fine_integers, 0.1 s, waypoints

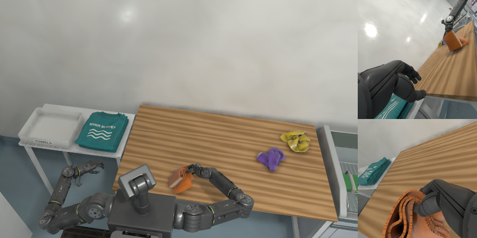R 509 -135 106, -19 86 -47, 93 0 -37, 5, tips 15 29 105, 19 48 106, 7 46 107, -10 41 102, -23 40 91. L 435 368 125, 39 -42 -82, -56 60 -58, 24, tips 12 -21 104, 18 -58 105, 3 -58 105, -11 -58 102, -23 -60 92. Base. Camera -529 -192 1651, 69 7 -72, 13 -99 3
50904,-13485,10631,-16475,-13219,-5634,546,1509,2910,10507,1856,4826,10648,671,4605,10670,-1032,4077,10218,-2291,3955,9126,43465,36781,12496,-10231,26074,-8287,2430,1245,-2112,10397,1777,-5796,10527,326,-5809,10513,-1079,-5819,10242,-2295,-6009,9183,0,0,0

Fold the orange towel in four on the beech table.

53089,-13541,8596,-16722,-12089,-3748,0,1697,6208,8723,1598,2851,9722,446,3382,10043,-999,3752,10050,-2291,3947,9125,43434,36760,12527,-10221,26070,-8284,2427,1257,-2102,10399,1772,-5751,10525,329,-5841,10511,-1077,-5757,10238,-2361,-5887,9179,-35,-13,-1
